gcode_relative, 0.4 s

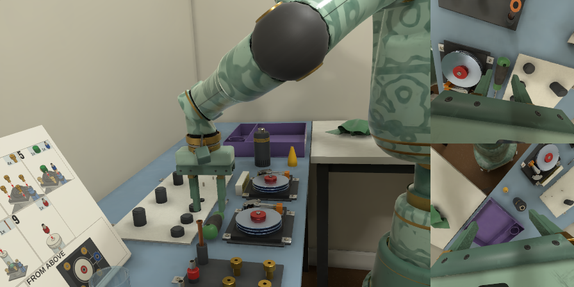R 435 -88 295, -1 2 -100, 15 99 2, 110. L 337 429 64, 0 -1 -100, 89 46 0, 42. Base. Camera -148 949 380, 64 -73 -25, -76 -64 -7

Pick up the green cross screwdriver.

T2 G91 G1 X26.7 Y12.3 Z0.3
M100 (base) -26.1 -12.4 0.0
